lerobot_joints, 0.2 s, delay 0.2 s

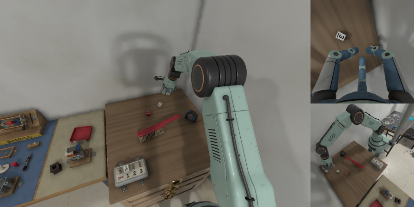R joints 11 38 72 13 43 31, 673 -100 103, 36 6 -93, 61 -77 19, 21, tips 0 -18 147, 16 9 147, -16 9 146. Torso joints 283. Base. Camera 50 184 638, 68 -23 -70, -31 -95 0
{"j1.pos": 11.2, "j2.pos": 38.3, "j3.pos": 72.3, "j4.pos": 13.2, "j5.pos": 42.7, "j6.pos": 30.6, "grip.pos": 15, "thumb_x.pos": 0.0, "thumb_y.pos": -18.4, "thumb_z.pos": 146.5, "index_x.pos": 16.0, "index_y.pos": 9.1, "index_z.pos": 146.6, "middle_x.pos": -16.0, "middle_y.pos": 9.4, "middle_z.pos": 146.4, "t1.pos": 283.2, "forward.pos": 0.0, "left.pos": 0.0, "turn_left.pos": 0.0}

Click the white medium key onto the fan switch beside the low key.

{"j1.pos": 11.7, "j2.pos": 48.4, "j3.pos": 58.9, "j4.pos": 3.6, "j5.pos": 40.2, "j6.pos": 56.2, "grip.pos": 15, "thumb_x.pos": 0.0, "thumb_y.pos": -18.5, "thumb_z.pos": 146.5, "index_x.pos": 16.3, "index_y.pos": 9.2, "index_z.pos": 146.7, "middle_x.pos": -16.0, "middle_y.pos": 8.9, "middle_z.pos": 146.6, "t1.pos": 283.2, "forward.pos": 0.0, "left.pos": 0.0, "turn_left.pos": 0.0}
